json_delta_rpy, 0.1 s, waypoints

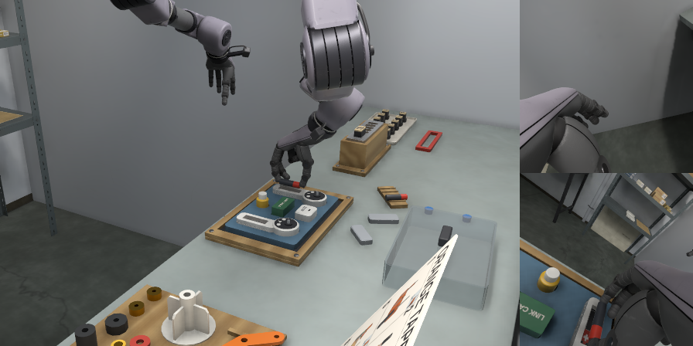R 212 -231 60, 1 0 -100, 51 86 0, 38, tips 15 19 124, 23 78 125, 5 66 124, -12 42 56, -28 40 51. L 622 -33 134, 0 0 -100, -100 0 0, 96, tips 15 12 123, 26 -105 124, 5 -106 125, -16 -106 122, -40 -102 103. Base. Camera -933 -231 569, 92 6 -40, 7 -100 1

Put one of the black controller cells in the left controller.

{"right": {"position": {"x": -2.0, "y": -0.1, "z": -8.0}, "rotation": {"roll": 0.0, "pitch": 0.4, "yaw": 0.3}, "grip": 0.25, "thumb": {"thumb_x": 2.3, "thumb_y": 13.9, "thumb_z": -2.3}, "index": {"index_x": -1.0, "index_y": -12.9, "index_z": -2.0}, "middle": {"middle_x": 0.0, "middle_y": -0.1, "middle_z": 0.0}, "ring": {"ring_x": 0.2, "ring_y": -0.3, "ring_z": 0.7}, "little": {"little_x": 0.2, "little_y": 0.1, "little_z": -0.1}}, "left": {"position": {"x": 0.0, "y": 0.0, "z": 0.1}}, "base": {"forward": 0.0, "left": -0.2, "turn_left": 0.0}}
